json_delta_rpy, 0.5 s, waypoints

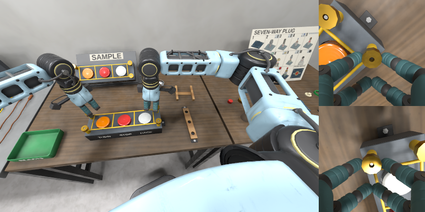R 425 -133 97, 0 0 -100, -86 51 0, 22, tips 18 -19 131, 19 19 131, -19 7 127, -19 -7 127. L 514 120 97, 0 -1 -100, 89 45 0, 22, tips 18 19 131, 19 -19 131, -19 -7 127, -19 7 127. Base. Camera 122 -30 530, 54 -24 -80, -41 -91 0

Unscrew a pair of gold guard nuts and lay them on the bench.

{"right": {"position": {"x": 7.5, "y": -20.6, "z": -0.2}, "rotation": {"roll": -0.1, "pitch": 0.1, "yaw": -74.5}, "grip": 0.30, "thumb": {"thumb_x": 0.0, "thumb_y": -6.2, "thumb_z": -0.2}, "index": {"index_x": 0.0, "index_y": 6.2, "index_z": 0.1}, "middle": {"middle_x": 0.0, "middle_y": 15.1, "middle_z": 3.0}, "ring": {"ring_x": 0.0, "ring_y": -16.9, "ring_z": 3.4}}, "left": {"position": {"x": -21.5, "y": 4.2, "z": 0.0}, "rotation": {"roll": 0.3, "pitch": -0.2, "yaw": -74.5}, "grip": 0.31, "thumb": {"thumb_x": 0.0, "thumb_y": 6.3, "thumb_z": 0.0}, "index": {"index_x": 0.0, "index_y": -6.1, "index_z": -0.1}, "middle": {"middle_x": 0.0, "middle_y": -15.0, "middle_z": 3.0}, "ring": {"ring_x": 0.0, "ring_y": 16.9, "ring_z": 3.4}}, "base": {"forward": 0.0, "left": -0.2, "turn_left": 0.0}}
